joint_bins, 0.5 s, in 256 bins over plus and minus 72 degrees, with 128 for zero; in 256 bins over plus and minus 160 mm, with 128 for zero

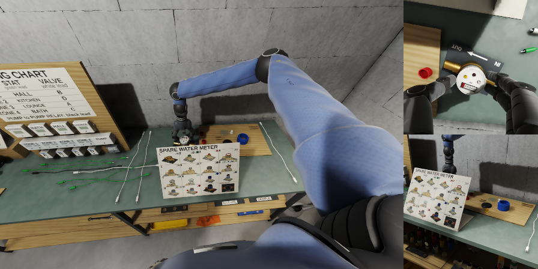R joints 91 24 -113 89 -68 1 72, 808 -94 91, 0 0 -100, 12 99 1, 61, tips 0 -43 177, 15 41 178, -15 41 178. Torso joints 831. Base. Head -16 46. Camera 136 -27 828, 66 -19 -72, -28 -96 0

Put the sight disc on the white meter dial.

129 129 129 129 127 129 128 111 128 128 128 128 129 128 128 129 128 128 128 128 128 128 128
